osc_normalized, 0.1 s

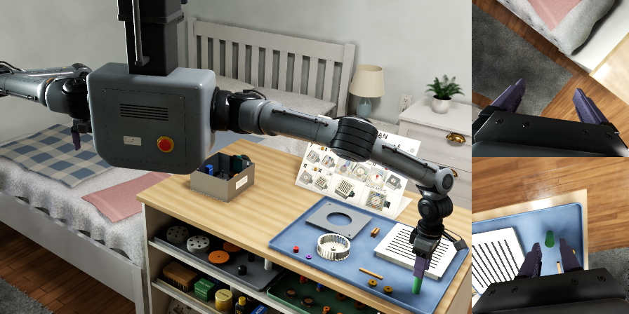R -24 -784 91, 0 0 -100, -90 43 0, 37. L 331 401 181, 1 0 -100, 0 -100 0, 94. Base. Camera -1273 -488 1004, 88 18 -44, 20 -98 2

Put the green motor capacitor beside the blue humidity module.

[0.003, 0.001, -0.037, 0.000, 0.000, 0.000, 0.22, 0.000, 0.000, 0.000, 0.000, 0.000, 0.000, -1.00, 0.000, 0.000, 0.000]
